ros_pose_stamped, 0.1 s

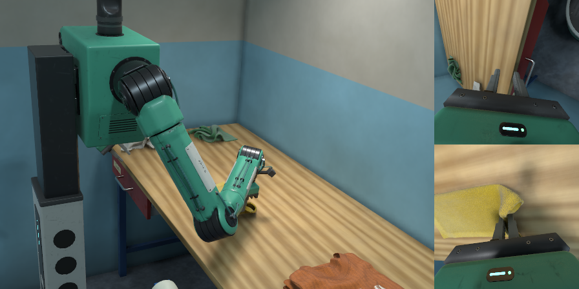R 486 -103 839, 0 14 -99, 1 -99 -14, 8. L 217 406 869, 64 0 -77, -77 0 -64, 31. Base. Camera -349 -1418 1696, 45 81 -37, 89 -46 6
right_pose: {position: {x: 0.4861, y: -0.1033, z: 0.8393}, orientation: {x: -0.997, y: -0.005, z: 0.001, w: 0.072}}
right_gripper: {position: 0.0077}
left_pose: {position: {x: 0.2175, y: 0.4062, z: 0.8694}, orientation: {x: -0.665, y: 0.664, z: -0.243, w: 0.240}}
left_gripper: {position: 0.0307}
base: {forward: 0.0000, left: 0.0000, turn_left: 0.000}

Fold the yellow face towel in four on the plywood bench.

right_pose: {position: {x: 0.4860, y: -0.0962, z: 0.8506}, orientation: {x: -0.998, y: -0.005, z: 0.002, w: 0.063}}
right_gripper: {position: 0.0046}
left_pose: {position: {x: 0.2173, y: 0.4063, z: 0.8692}, orientation: {x: -0.665, y: 0.664, z: -0.243, w: 0.240}}
